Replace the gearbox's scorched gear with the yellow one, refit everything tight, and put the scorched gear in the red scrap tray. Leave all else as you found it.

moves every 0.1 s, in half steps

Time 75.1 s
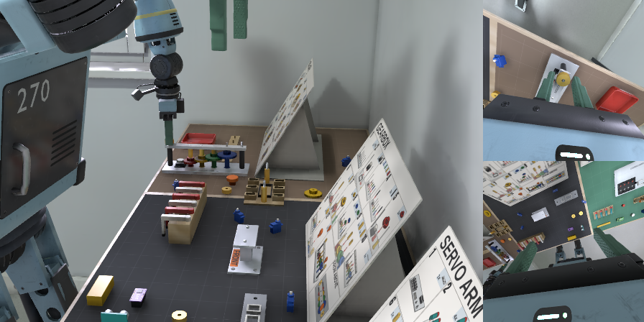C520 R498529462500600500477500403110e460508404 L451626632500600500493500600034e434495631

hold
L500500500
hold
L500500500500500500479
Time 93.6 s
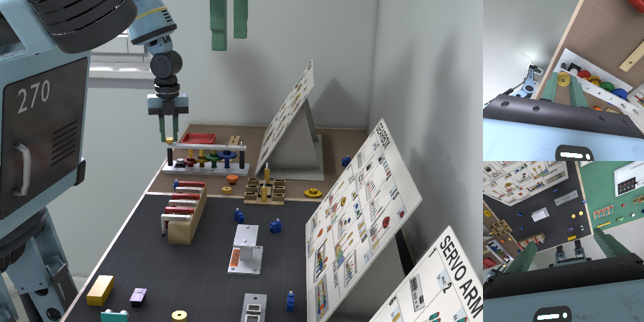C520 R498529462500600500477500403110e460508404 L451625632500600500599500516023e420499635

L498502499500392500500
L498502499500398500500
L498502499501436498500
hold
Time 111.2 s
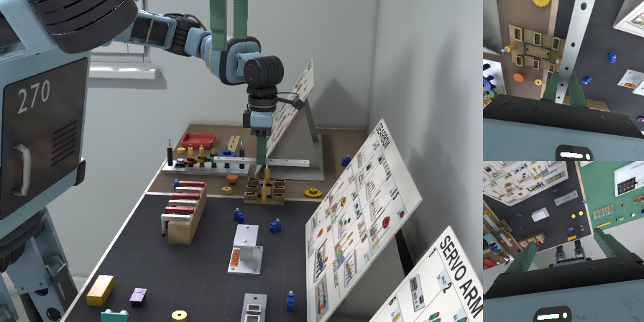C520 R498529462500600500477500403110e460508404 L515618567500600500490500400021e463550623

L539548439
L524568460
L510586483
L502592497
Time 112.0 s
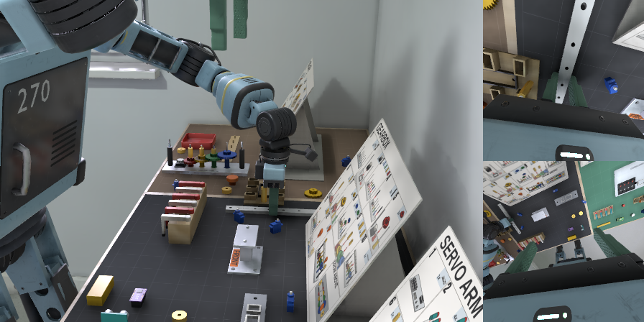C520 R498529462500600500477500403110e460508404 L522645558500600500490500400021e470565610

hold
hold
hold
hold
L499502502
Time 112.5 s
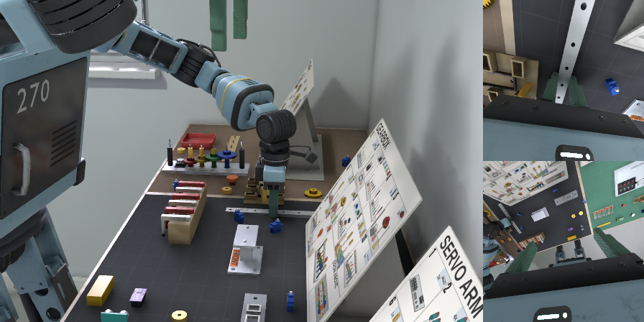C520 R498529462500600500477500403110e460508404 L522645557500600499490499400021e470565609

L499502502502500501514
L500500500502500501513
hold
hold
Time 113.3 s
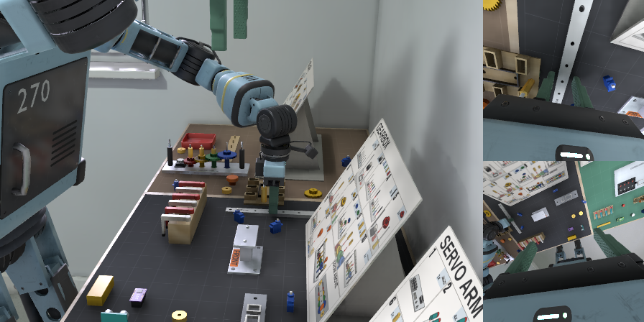C520 R498529462500600500477500403110e460508404 L521641557500600500490500400034e470564610

L499422502
L496414505
L492418514500500500491
L480442535
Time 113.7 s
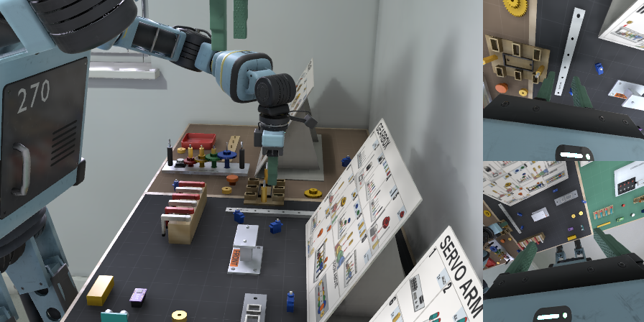C520 R498529462500600500477500403110e460508404 L520623560501600500490500400026e469557615

L468468558
L455488579
L452498591
L450500593
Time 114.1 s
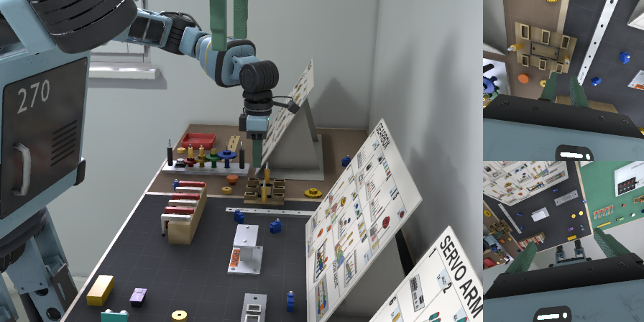C520 R498529462500600500477500403110e460508404 L511621578500600500490500401025e457548627

L449500591
L449500591
L448500593
L448500593
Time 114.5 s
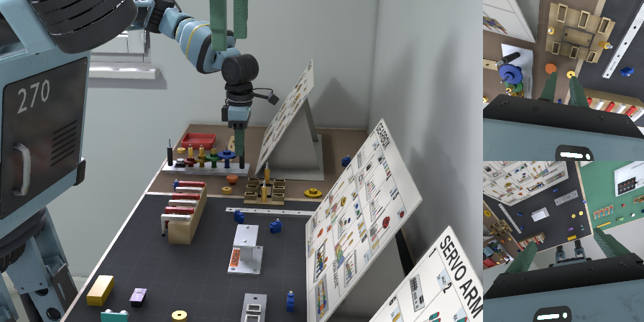C520 R498529462500600500477500403110e460508404 L499621598500600500490500401025e443535636

L449500594
L449500594
L449500591e447448509
L452500586
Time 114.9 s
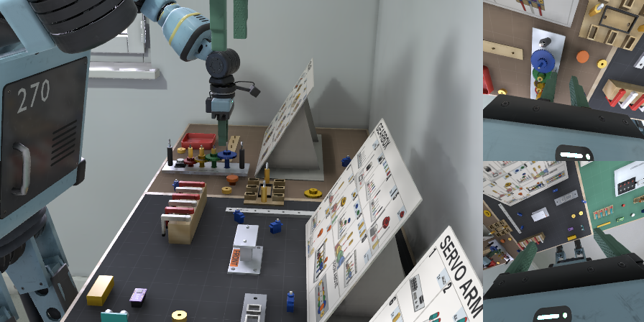C520 R498529462500600500477500403110e460508404 L488621618500600500490500401025e431522639

L458498578
L466500557
L481500533
L494500515
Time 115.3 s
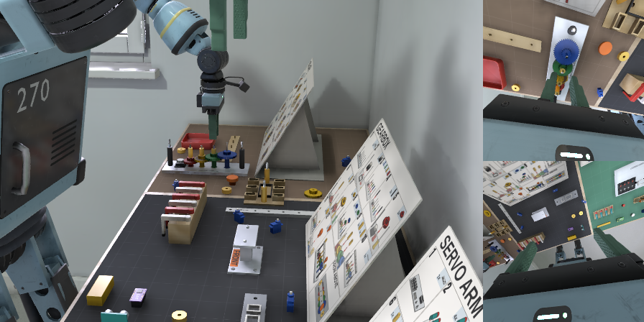C520 R498529462500600500477500403110e460508404 L483621629500600500490500401025e425515639

hold
hold
hold
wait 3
L500512500
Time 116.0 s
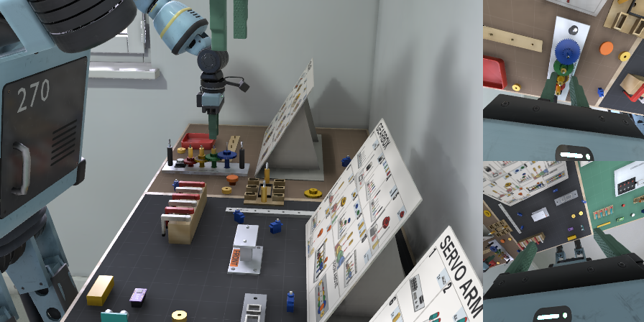C520 R498529462500600500477500403110e460508404 L483621629500600500490500401025e425515639

L500526500
L500538500
L500542500
L500536500
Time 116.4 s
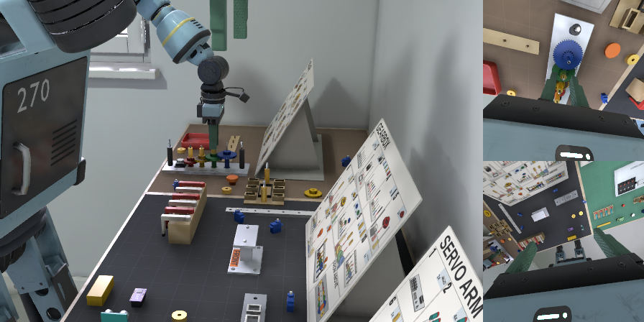C520 R498529462500600500477500403110e460508404 L483629629500600500490500401025e428519639

L500528500
L500516500
hold
hold
L499500502500500500475
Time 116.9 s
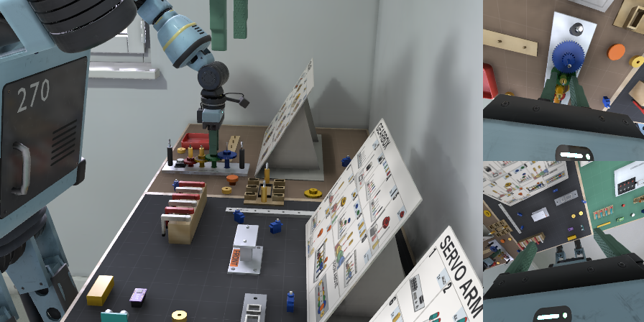C520 R498529462500600500477500403110e460508404 L483632629500600500490500401025e430521639

hold
L500500500
hold
L500498500
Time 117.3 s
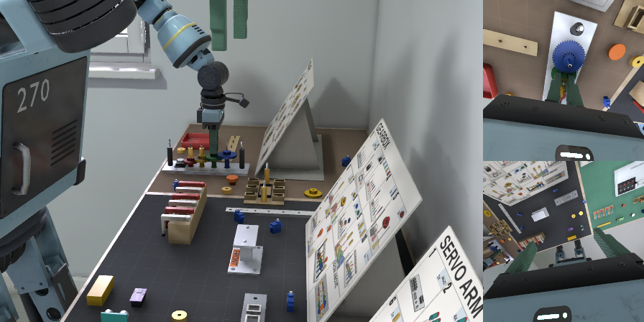C520 R498529462500600500477500403110e460508404 L483632629500600500490500401012e430521639

L500490500
L500478500
L500462500
L500450500
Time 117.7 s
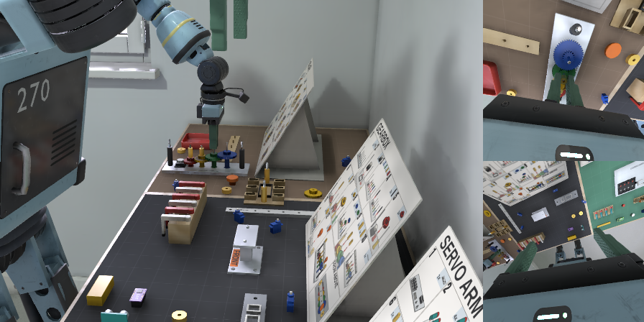C520 R498529462500600500477500403110e460508404 L483627629500600500490500401012e428519639

L498454499
L501468498
L501484498
hold
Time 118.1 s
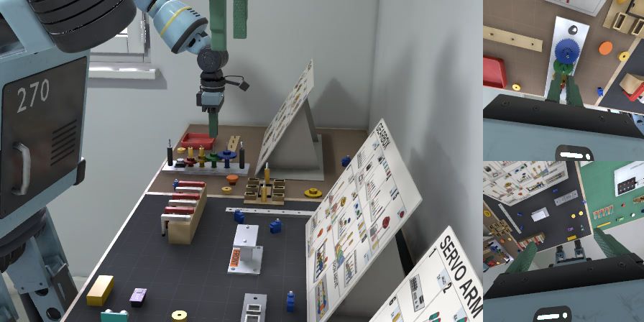C520 R498529462500600500477500403110e460508404 L483620629500600500490500401012e425515639

hold
hold
L492500511
L482500524
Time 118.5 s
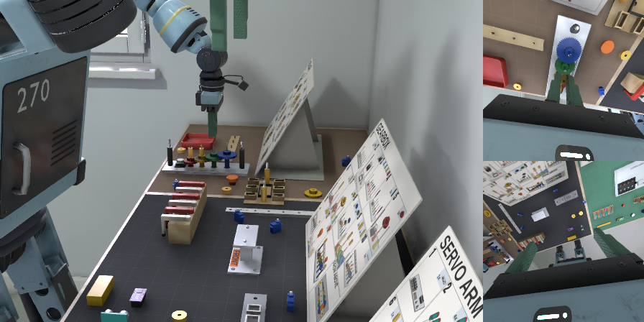C520 R498529462500600500477500403110e460508404 L481620631500600501490501401012e424514639

L466500544
L450500563e467480498
L441502575498500499500
L437508580
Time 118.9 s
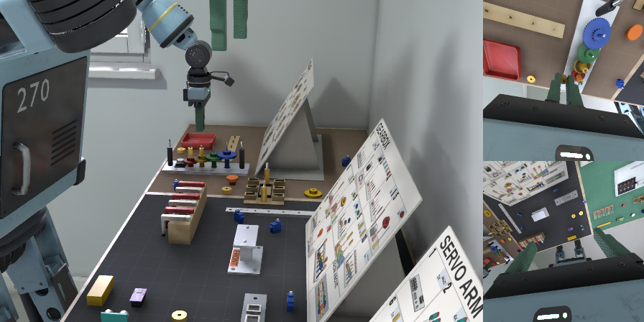C520 R498529462500600500477500403110e460508404 L470620645500600500490500401012e418510639

L443528572
L456552557
L475578534
L488590516
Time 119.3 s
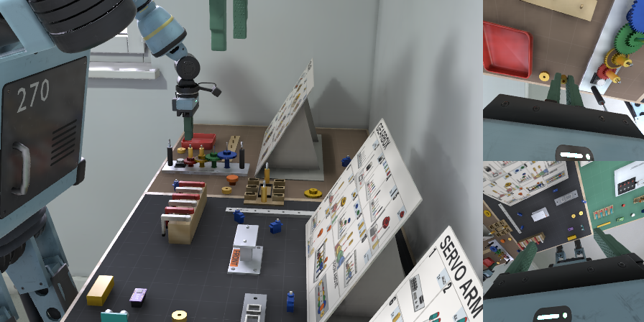C520 R498529462500600500477500403110e460508404 L462634656500600499490499401012e419514639

L496578505
L499556502
L500536500
L498522499
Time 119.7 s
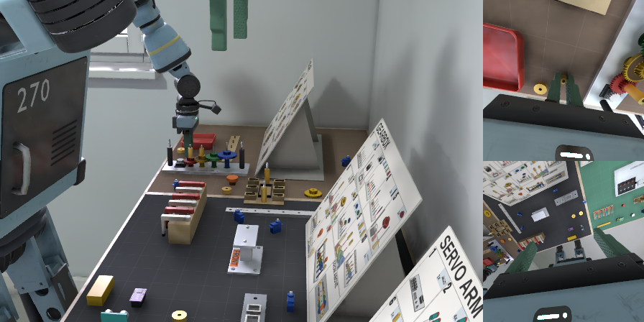C520 R498529462500600500477500403110e460508404 L462645656500600500490500401012e426523640

L500510500
hold
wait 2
L501502498
L501504498
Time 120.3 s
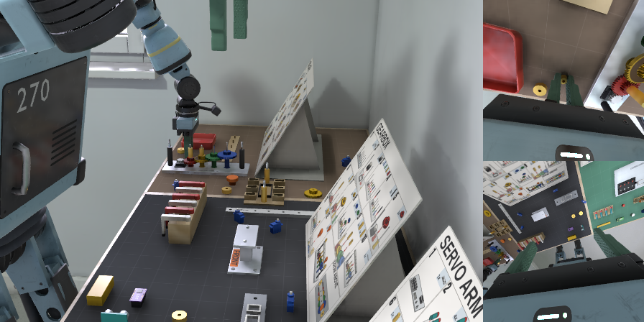C520 R498529462500600500477500403110e460508404 L462646656500600500490500401012e427524640

hold
hold
L500502500
L500500500500500500514
L501500498500500500513
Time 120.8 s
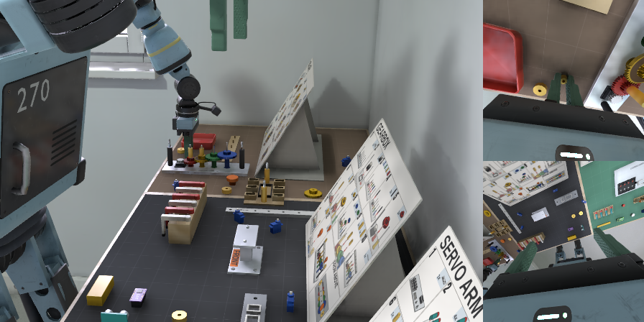C520 R498529462500600500477500403110e460508404 L462646656500600500490500401019e427524640

hold
hold
L500498500
L500488500
L500472500
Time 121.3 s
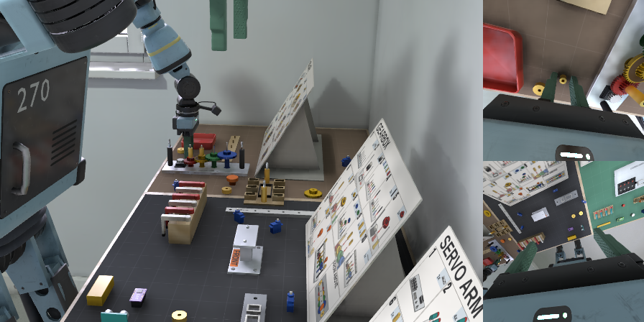C520 R498529462500600500477500403110e460508404 L462645656500600500490500401025e426523640

L498446499
L500424497
L506412485
L515418466
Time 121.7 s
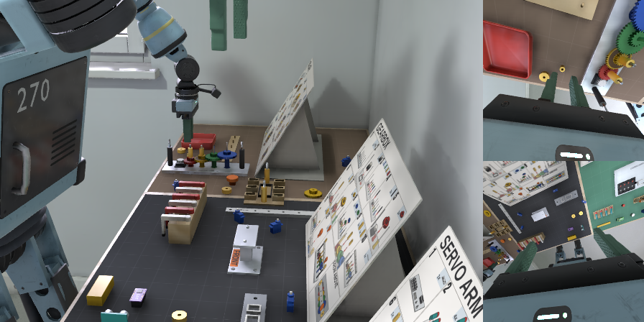C520 R498529462500600500477500403110e460508404 L463629654500600500490500401025e418513639

L528442441e480470493
L537468421
L541488416
L536498423
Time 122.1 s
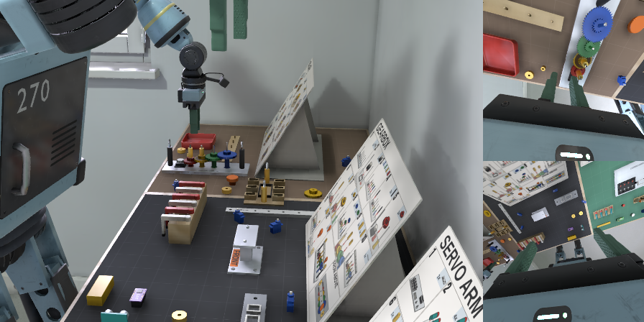C520 R498529462500600500477500403110e460508404 L470621639500600500490500401025e417508638

L528502441
L517502463
L507500483
hold
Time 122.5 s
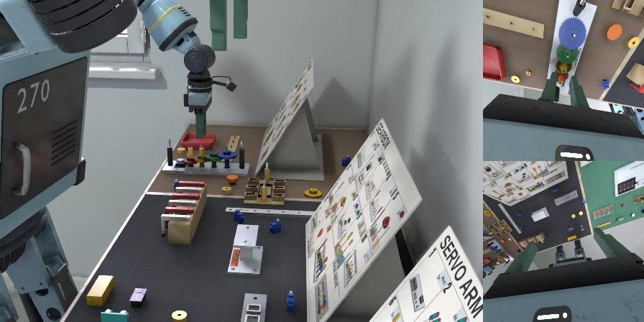C520 R498529462500600500477500403110e460508404 L474621630500600500490500401025e420510639

L500500500
hold
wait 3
L500514500
L500528500
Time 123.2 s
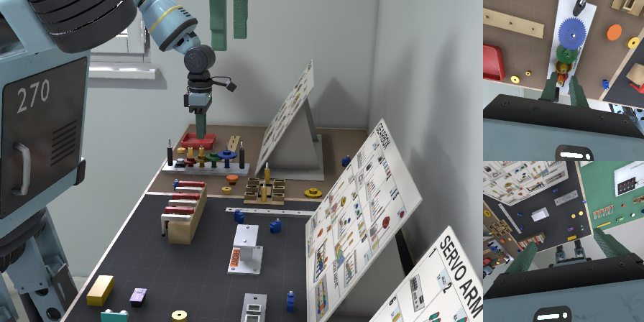C520 R498529462500600500477500403110e460508404 L474622630500600500490500401025e421511639

L500538500
L500540500
L500536500
L500528500
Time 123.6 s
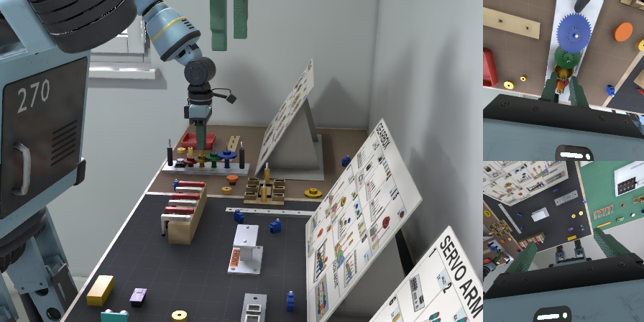C520 R498529462500600500477500403110e460508404 L474630630500600500490500401025e425516639

L500514500
L500504500
hold
L500500500500500500475
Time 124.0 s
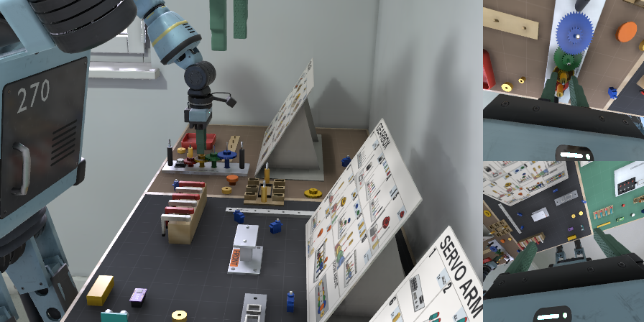C520 R498529462500600500477500403110e460508404 L474632630500600500490500401024e426517639

hold
hold
hold
hold
L500494500
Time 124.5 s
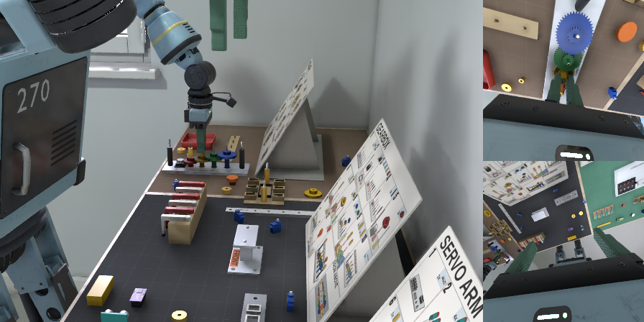C520 R498529462500600500477500403110e460508404 L474632630500600500490500401012e426517639

L500486500
L500472500
L500462500
L500454500
